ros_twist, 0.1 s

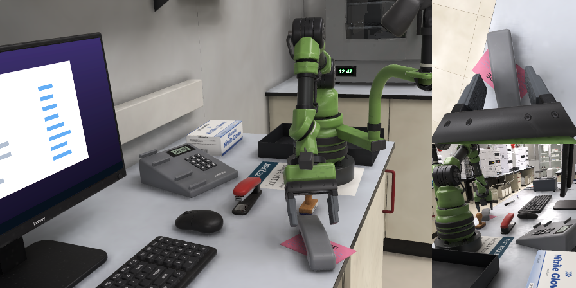R 221 342 61, 17 49 -86, 94 -34 0, 66. Camera 673 1118 477, -31 -91 -28, -94 34 -6

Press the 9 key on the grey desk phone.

twist: {linear: {x: 0.060, y: -0.168, z: 0.087}, angular: {x: -0.13, y: 0.08, z: -0.49}}
gripper: {position: 0.030}
